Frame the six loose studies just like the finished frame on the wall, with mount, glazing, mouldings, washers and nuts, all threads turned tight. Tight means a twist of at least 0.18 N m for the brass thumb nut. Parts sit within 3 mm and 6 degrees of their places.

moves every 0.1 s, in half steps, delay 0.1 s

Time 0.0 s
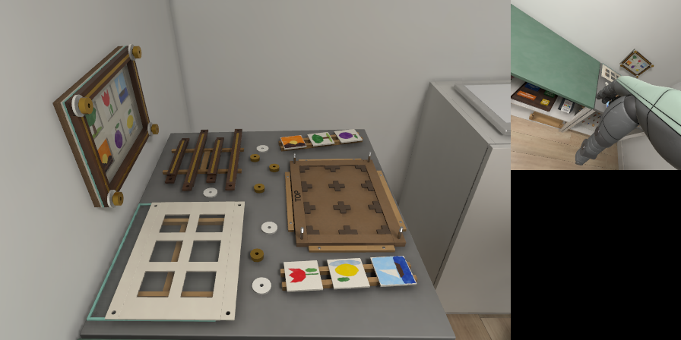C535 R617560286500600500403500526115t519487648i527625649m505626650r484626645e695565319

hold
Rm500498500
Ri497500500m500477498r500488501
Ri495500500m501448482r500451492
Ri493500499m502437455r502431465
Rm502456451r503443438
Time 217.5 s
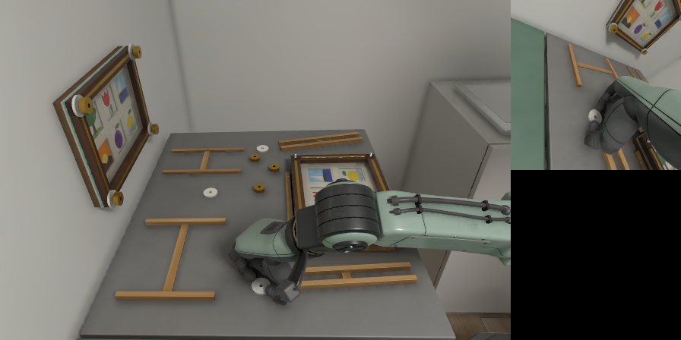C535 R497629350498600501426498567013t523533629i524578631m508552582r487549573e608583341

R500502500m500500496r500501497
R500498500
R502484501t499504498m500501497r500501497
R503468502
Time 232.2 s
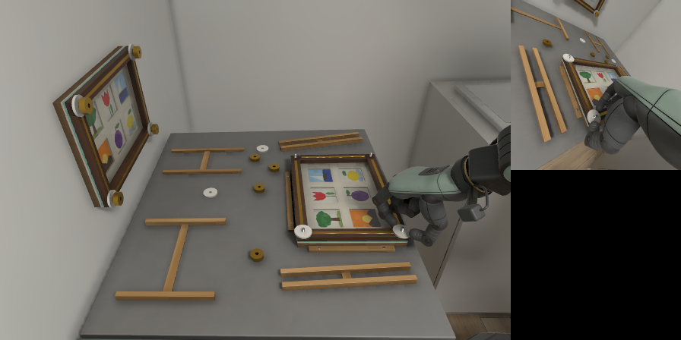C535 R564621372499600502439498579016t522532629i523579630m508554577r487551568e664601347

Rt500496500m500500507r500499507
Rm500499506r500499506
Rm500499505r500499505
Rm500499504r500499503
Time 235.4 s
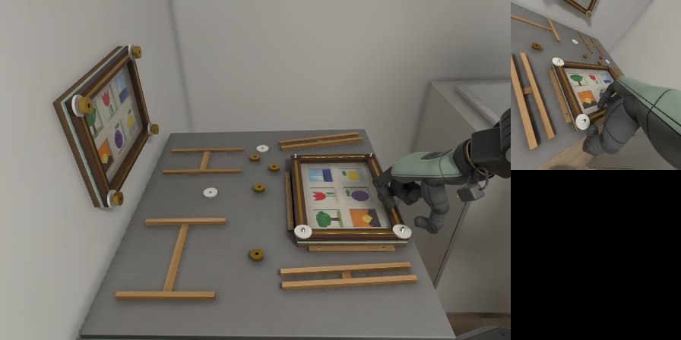C535 R565615376499600502442497581026t522525629i522587630m508552589r487549580e662601354

R498500463500492500500 B505500482
R499500466500492500500 B504500484
R497500469497492501500 B503500486
R497500472497492501500 B503500488
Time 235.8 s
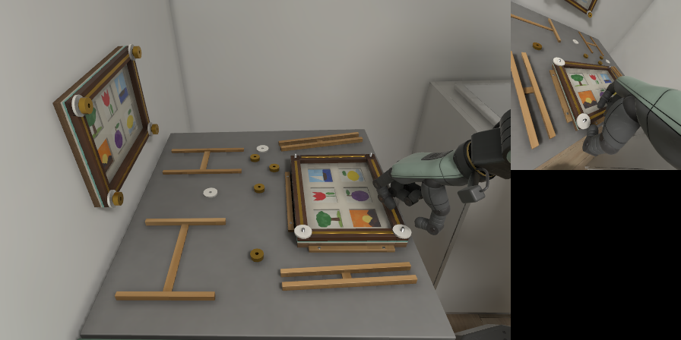C535 R565615376499600502442498581026t522525629i522587630m508552589r487549580e662601357

R498500474500494500500 B503500491
R496500481500496500500 B502500494
R497500486500496500500
R498500489
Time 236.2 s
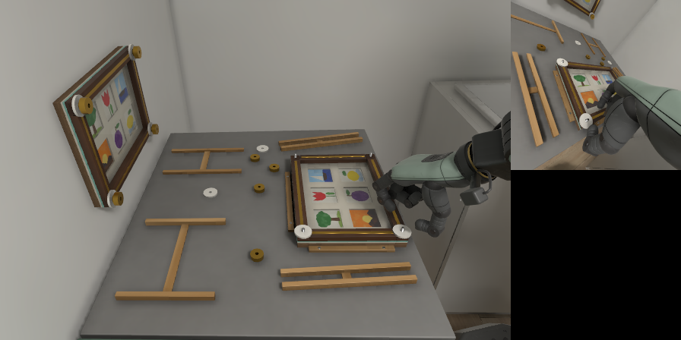C535 R564615374499600502440498580026t522525629i522587630m508552589r487549580e661601358

R499498490
R499498494
R499500497498498499500
hold
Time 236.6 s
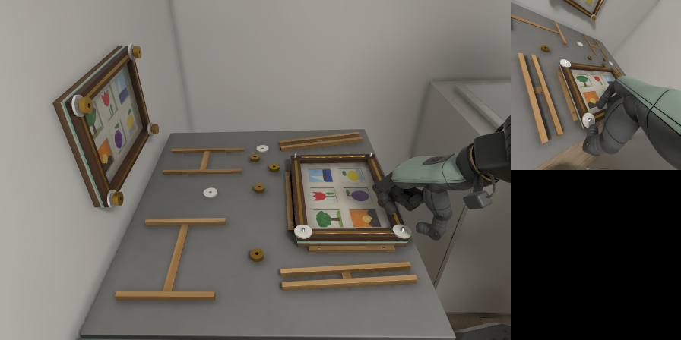C535 R564615372499600502440498580026t522525629i522587630m508552589r487549580e661601358

R500500500500500500500
hold
hold
R483494508500498500500
R463488519500494500500
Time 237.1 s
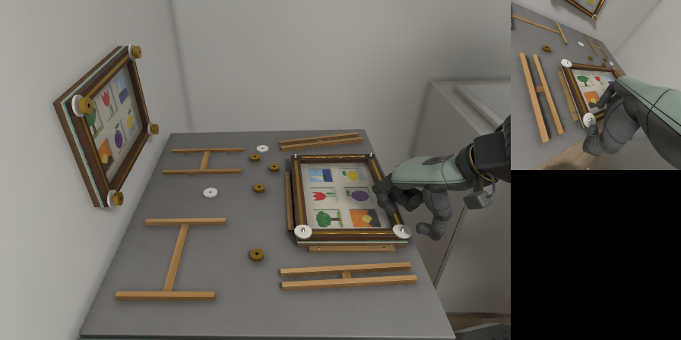C535 R564615372499600501439498579026t522525629i522587630m508552589r487549580e661601358

R436486531500490500500
R413488540500486500500
R401492544500484500500
R398496545502484501500
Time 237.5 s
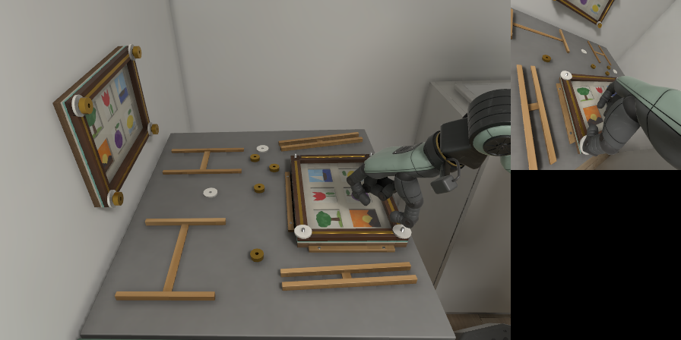C535 R553613377499600501434499576026t522525629i522587630m508552589r487549580e648600358

R398498545501484503500
R396498543501484503500
R396498543501484503500
R396500543501484503500
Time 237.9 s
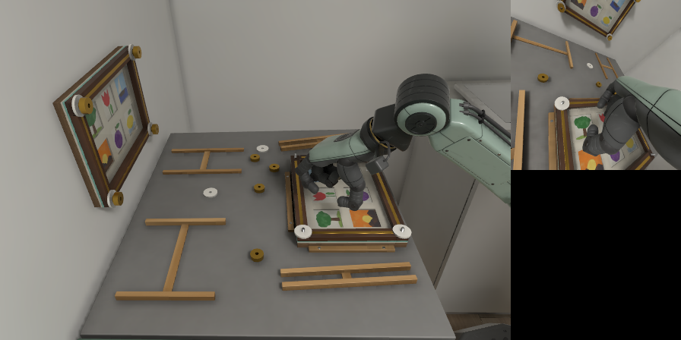C535 R531612387500600501426499567026t522525629i522587630m508552589r487549580e629596362

R398500545501484503500
R398498545501484503500
R396498543501484503500
R398500545501484503500
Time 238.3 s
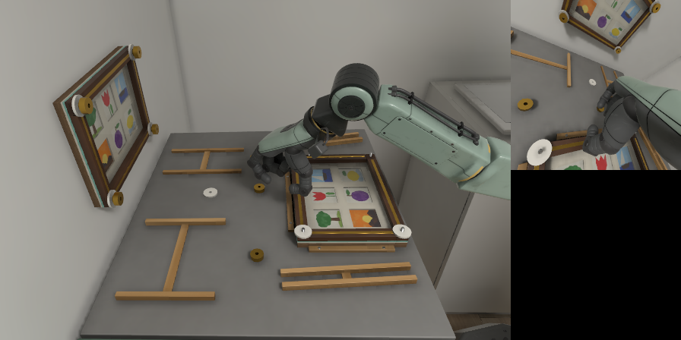C535 R508612397500600501418500557026t522525629i522587630m508552589r487549580e611587369

R406500540501486503500
R413500536501488503500
R424506531502488504500
R437516525502490504500
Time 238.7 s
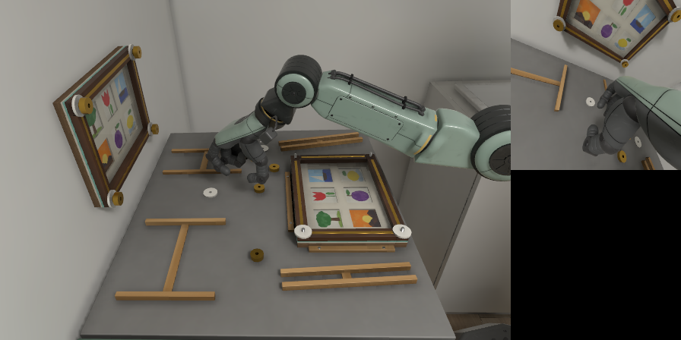C535 R484612408500600500411500546026t522525629i522587630m508552589r487549580e594574376

R447524522501492503500
R452528521501492503500
R461530515501494503500
R473528508501496503500
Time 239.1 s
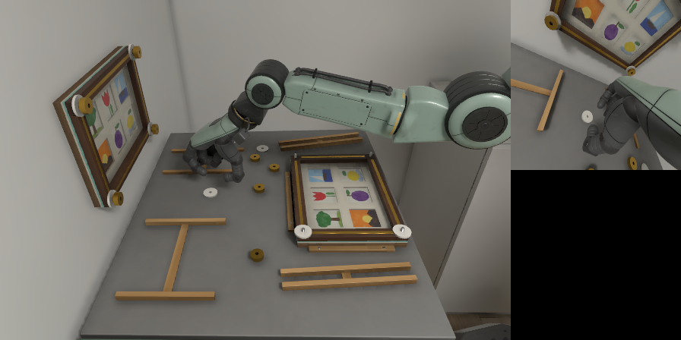C535 R471617414500600501408499540026t522525629i522587630m508552589r487549580e584562381

R488516504
hold
hold
hold
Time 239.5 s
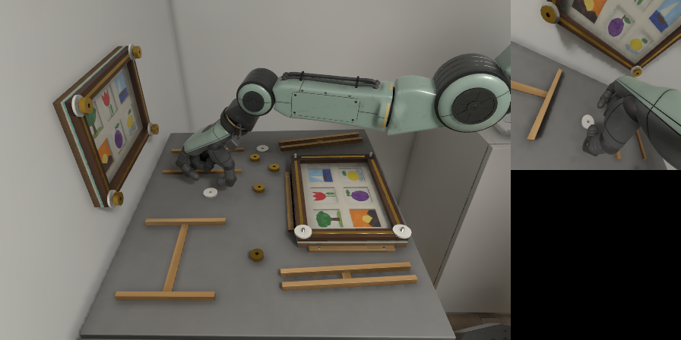C535 R468620415499600501408499538026t522525629i522587630m508552589r487549580e580557383

R499510497
R499522497
R500532500
R502536501
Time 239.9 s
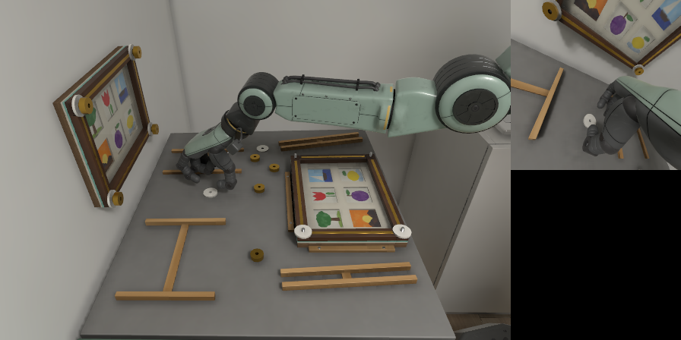C535 R468623415499600501408498538026t522525629i522587630m508552589r487549580e580557382

R502530501
R500518500
R500506500
hold
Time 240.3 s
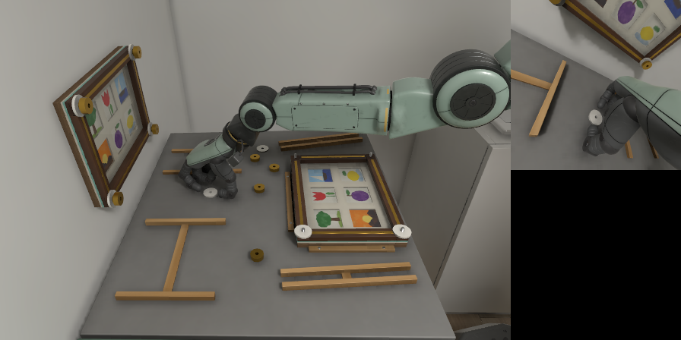C535 R468629415498600501408498538026t522525629i522587630m508552589r487549580e579555383

hold
Rt500504500i500497500
Rt500505500i500495500
hold
Rt500503500i500496500
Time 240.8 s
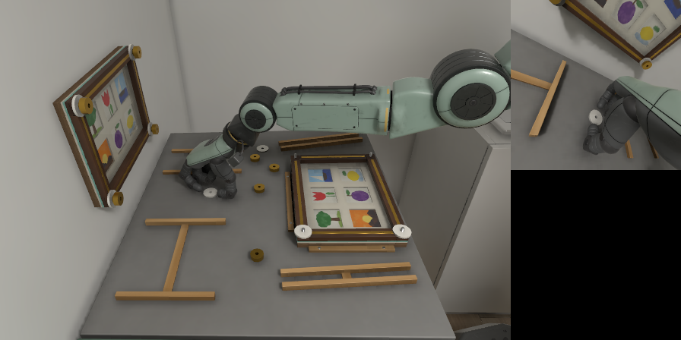C535 R468629415498600501408498538022t522528629i523584630m508552589r487549580e579555383

Ri500496500
Rt500502500i500496500
Rt500503500i500496501
Rt500503500i500496501
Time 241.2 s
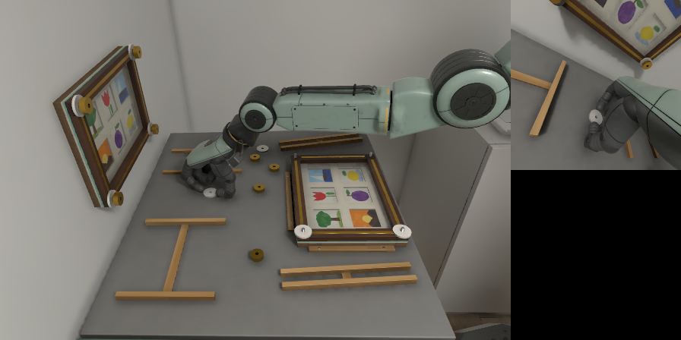C535 R468629415498600501408498538016t522531628i523579630m508552589r487549580e579555383

Rt500501500i500500501
Ri500499499r500500499
Rt501502499i501497498m500500497r500500497
Rm500500496r500500496
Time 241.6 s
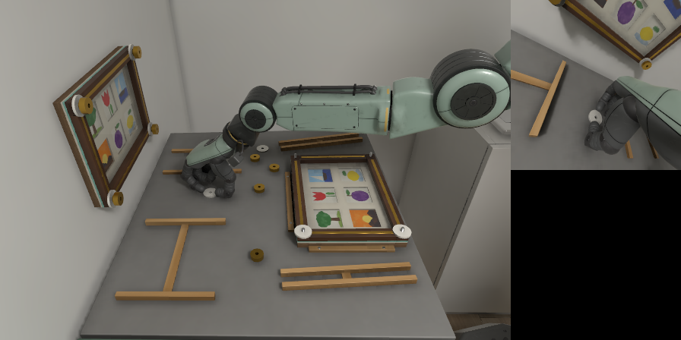C535 R468629415498600501408498538014t522532629i523578630m508552589r487549579e579555383

Rt500503499i500495499m500500496r500500496
Rt500503499i501495498m500500496r500500497
Rt500504499i501494498m500500496r500500497
Rm500500496r500501497
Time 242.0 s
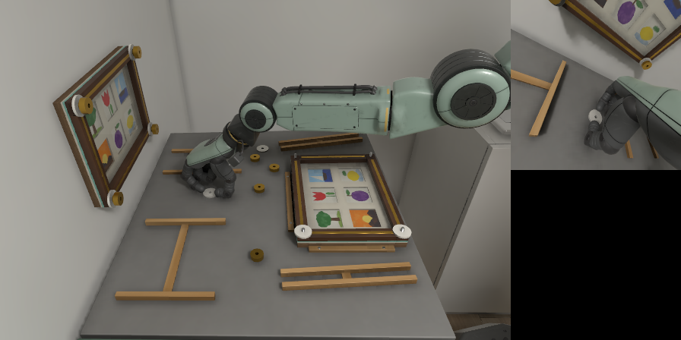C535 R468629415498600501408498538014t523533629i523578630m508553584r487549575e579555383

hold
R500502500m500500496r500501497
R500496500
R503484499m500501497r500501497
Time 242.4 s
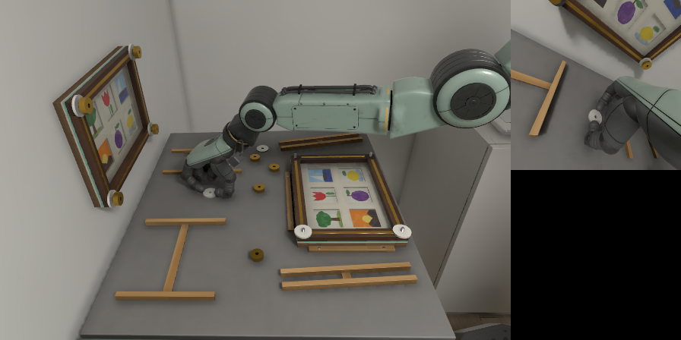C535 R468629415498600501408498538014t523533629i523578631m508553580r487550572e579555383

R506466502t499502499i501496499
R514454507m500501500r500501500
R527450513t499503499m500500502r500500501
R540454520t500504498i500496498
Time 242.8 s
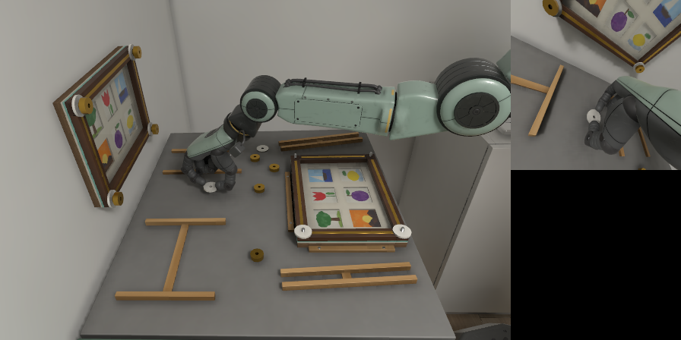C535 R469622416498600501408498538013t522533629i524577631m508554577r487551569e582559382

R556462528i500495498m500499500
R571474534t500505498i501494498m500500499r500501499
R584486540m500501498
R594496544r500501498
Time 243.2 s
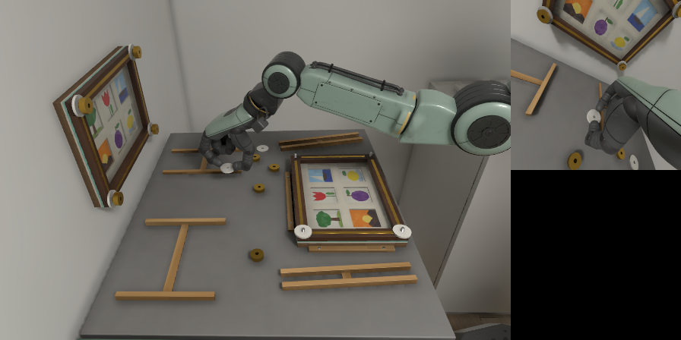C535 R481614421498600501408497538013t522534629i523577631m508553578r487551569e592570384

R599500547
R599502547
R594506546
R591512544
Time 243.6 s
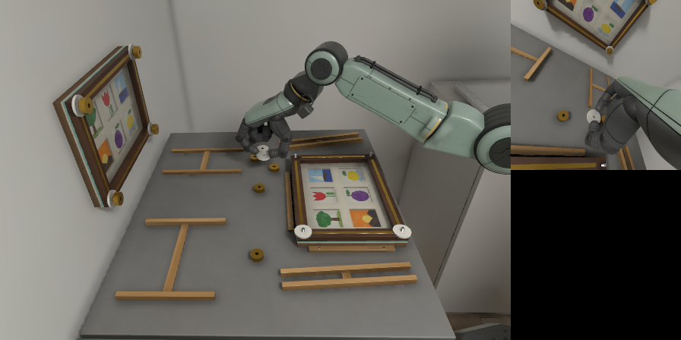C535 R503613431498600501408497538013t522533629i524577631m508554576r487552567e607581385

R572516536
R551516525
R527510513
R509504504
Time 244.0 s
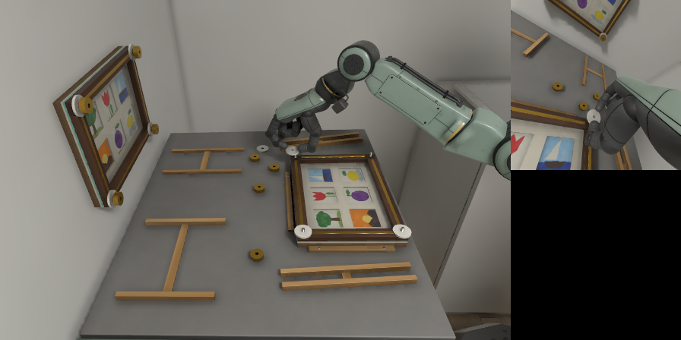C535 R519615438498600501408498538013t522533629i524577631m508554576r487552567e618587386

hold
R499500502
hold
R499502502
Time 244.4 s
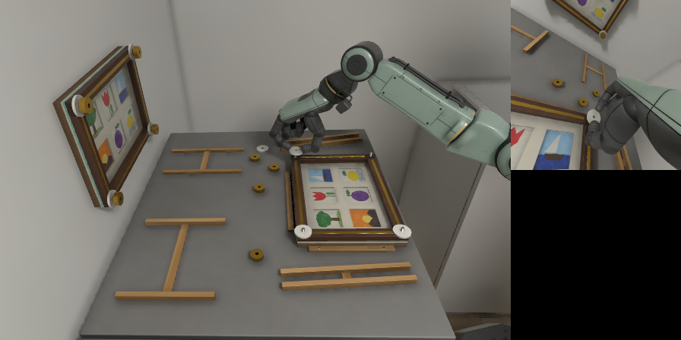C535 R520616439498600501408498538013t522533629i524577631m508554576r487552567e618587386

R499504502
R499506502
R499506502
hold
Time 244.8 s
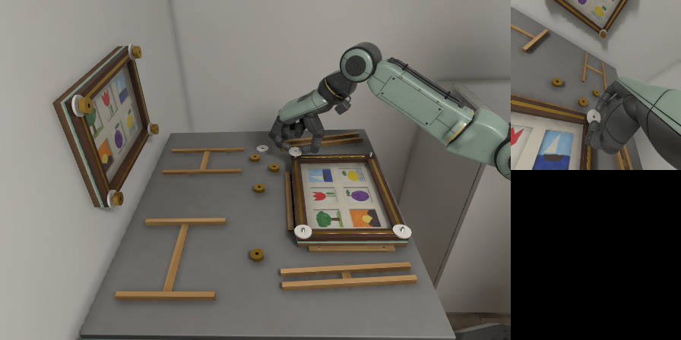C535 R520617439499600501408498538013t522533629i524577631m508554576r487552567e618587386

hold
R500502500
R500504500
R500506500
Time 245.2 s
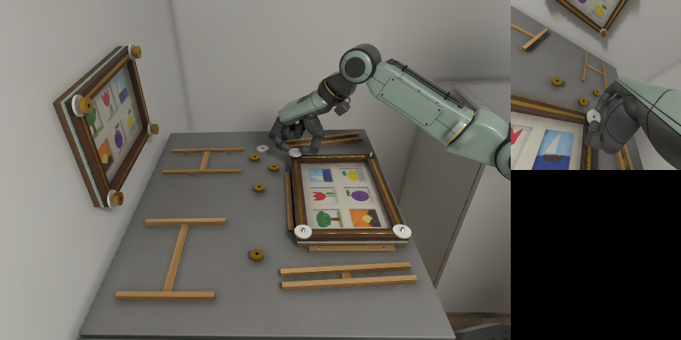C535 R520618439499600501408498538013t522533629i524577631m508554576r487552567e618587386

R501506498
R501506498
R500504500
hold
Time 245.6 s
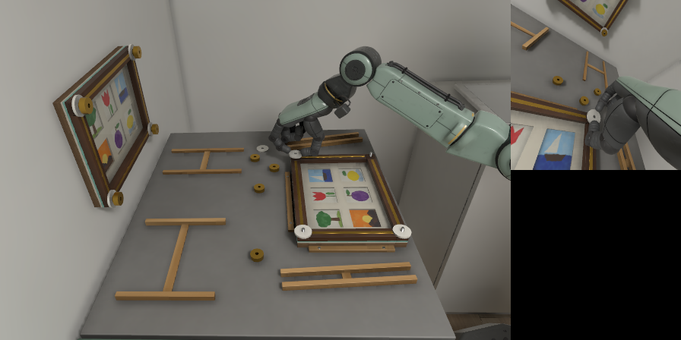C535 R520619439499600501408498538013t522533629i524577631m508554576r487552567e619587386

hold
R500502500
R500506500
R500508500
R500506500
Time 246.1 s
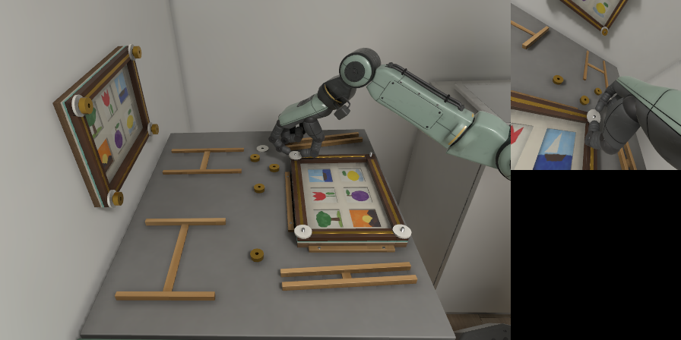C535 R520620439499600501408498538013t522533629i524577631m508554576r487552567e619587386

R502504501
hold
R500500500
hold
Rt501503498i501496498
Rt500501499i500498499
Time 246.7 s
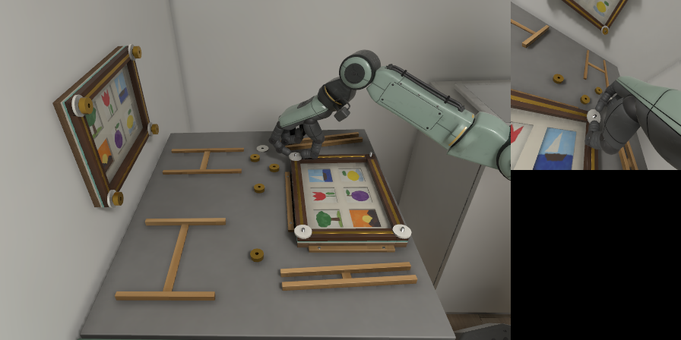C535 R520621439499600501408498538013t522533629i524577631m508554576r487552567e619588386

Rt500499500i500501500
hold
Rt500498500i500501500
Rt500496500i499505500m500499505r500498504
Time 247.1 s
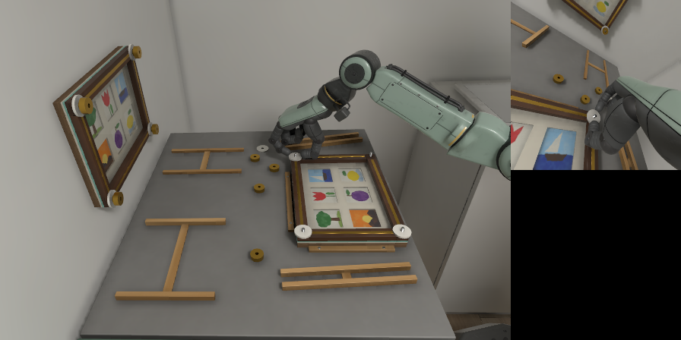C535 R520621439499600501408498538014t522533629i524578631m508554576r487552567e619588386

Rt500493501i499508500m500500507r500497507
Rt500495500m500500507r500497508
Rt500498499m500500506r500499507
Rm500499505r500500505
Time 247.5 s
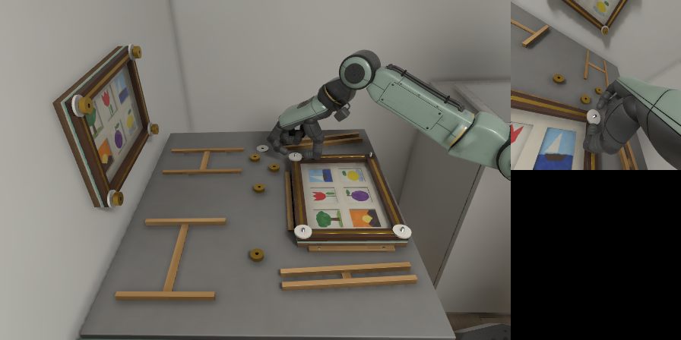C535 R520621439499600501408498538024t522526630i523585631m508554583r487549574e619588386

Rm500499504r500500503
Rm500499503
Rr500500501
hold
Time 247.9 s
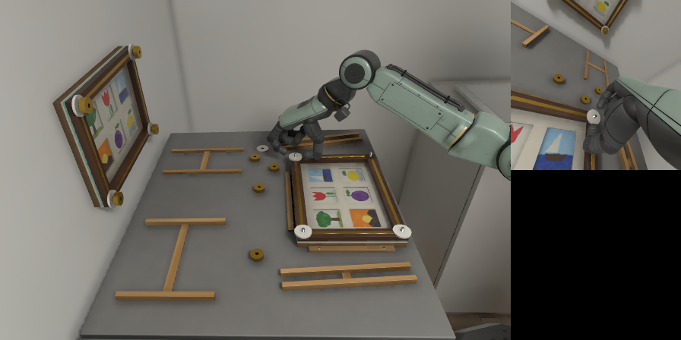C535 R520621439499600501408498538024t522526628i523586631m508552589r487548579e619588386

hold
R500490500t500498500i499502499
R497478505
R483466518499508502500
R468462534500516500500
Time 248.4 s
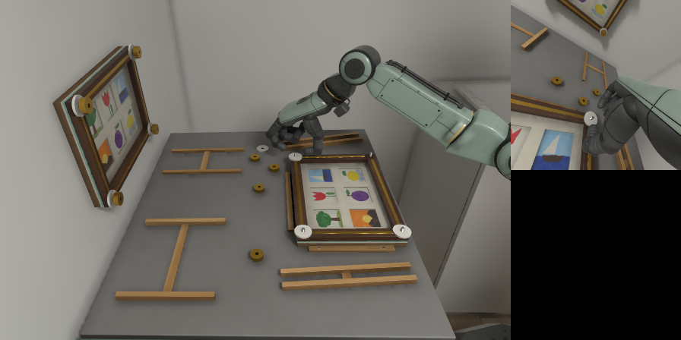C535 R519617440498600501408498539026t522525628i522588630m508552590r487549580e618587386

R450474553500524500500
R435490567500530500500
R437512566500530500500
R445528557502528501500
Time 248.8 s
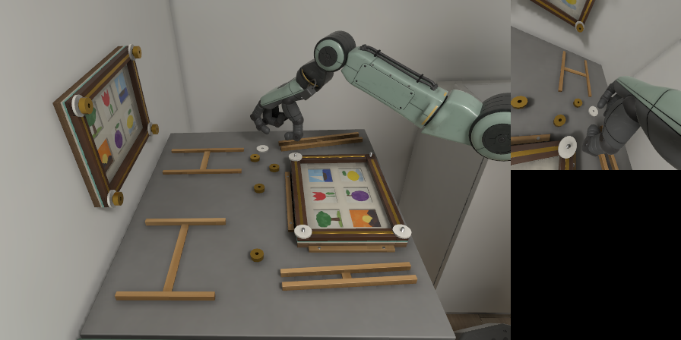C535 R507613453499600500417499556026t522525628i522588630m508552590r487549580e607579393

R460534541502522501500
R475532527502514501500
R488522514
hold
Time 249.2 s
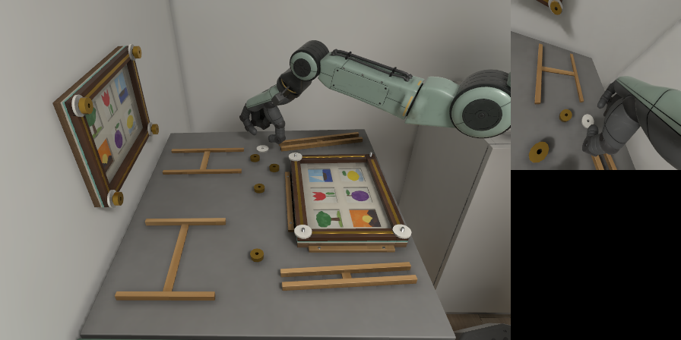C535 R500620461499600500426500567026t522525628i522588630m508552590r487549580e599569398

hold
hold
R498512499
R500524500
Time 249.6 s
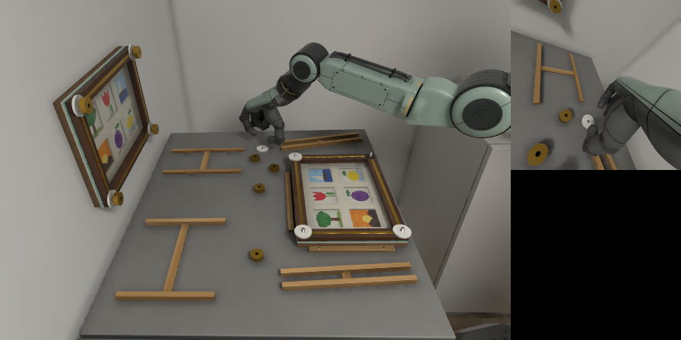C535 R500621461499600501426498567026t522525628i522588630m508552590r487549580e598569398

R500534500
R500536500
R500528500
R502518501
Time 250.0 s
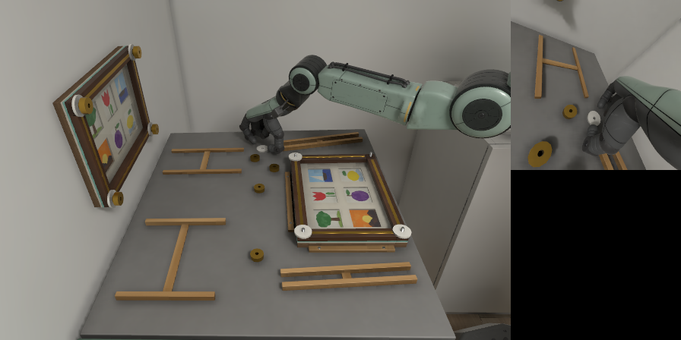C535 R500628461499600501426499567026t522525628i522588630m508552590r487549580e598569398

hold
Ri500500501
R501504498
Rt500501501
Ri500499501
Rt500505500i500495500
Rt500505500
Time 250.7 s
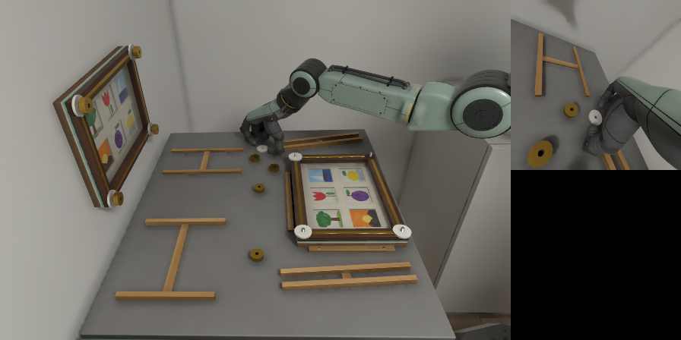C535 R500629461498600501426498567026t522525629i522587630m508552590r487549580e599569398

Ri501495500
Rt500503500i500496500
Ri500496500
Rt500502500i500496500
